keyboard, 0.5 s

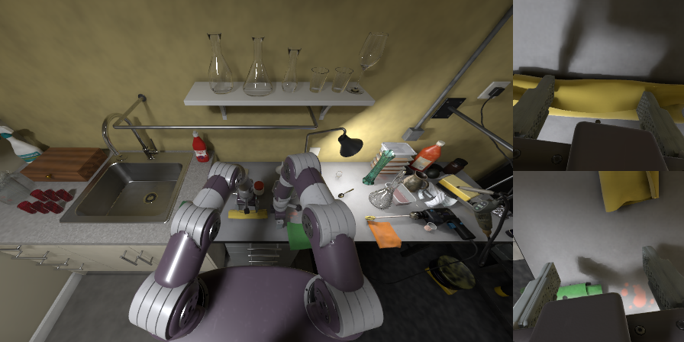R 113 845 421, 0 100 0, -1 0 100, 94. L -51 857 484, 0 100 1, 99 0 -12, 94. Base. Head 0 48. Camera 1695, 0 75 67, 100 0 0

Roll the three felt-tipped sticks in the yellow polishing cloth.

L> f5 s17
